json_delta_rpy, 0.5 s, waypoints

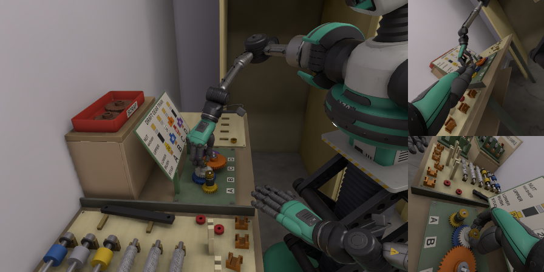R 459 -184 78, 0 0 -100, 76 65 0, 19, tips 15 30 124, 23 63 125, 6 65 125, -10 42 56, -22 41 51. L 318 109 50, 15 -44 -88, -31 83 -47, 30, tips 55 -104 74, 27 -144 97, 4 -153 102, -17 -145 98, -40 -122 85. Base. Camera 578 510 547, -15 -87 -47, -98 19 -3

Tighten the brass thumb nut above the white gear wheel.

{"right": {"position": {"x": 1.6, "y": -2.3, "z": -2.0}, "rotation": {"roll": 0.3, "pitch": -0.1, "yaw": -54.7}, "grip": 0.03, "thumb": {"thumb_x": 1.5, "thumb_y": 14.4, "thumb_z": -4.0}, "index": {"index_x": -1.1, "index_y": -7.0, "index_z": -2.0}, "middle": {"middle_x": -0.4, "middle_y": -9.9, "middle_z": -3.0}, "ring": {"ring_x": -0.1, "ring_y": 0.1, "ring_z": 0.0}, "little": {"little_x": 0.9, "little_y": -0.9, "little_z": 0.9}}, "left": {"position": {"x": 0.6, "y": 0.0, "z": -0.6}, "rotation": {"roll": 0.1, "pitch": -0.1, "yaw": 0.5}, "thumb": {"thumb_x": 0.3, "thumb_y": -0.3, "thumb_z": -0.8}, "index": {"index_x": 0.6, "index_y": 0.8, "index_z": 0.4}, "middle": {"middle_x": -0.1, "middle_y": 0.6, "middle_z": -0.4}, "ring": {"ring_x": -0.1, "ring_y": -0.1, "ring_z": -0.1}}, "base": {"forward": -0.3, "left": -0.7, "turn_left": 0.0}}
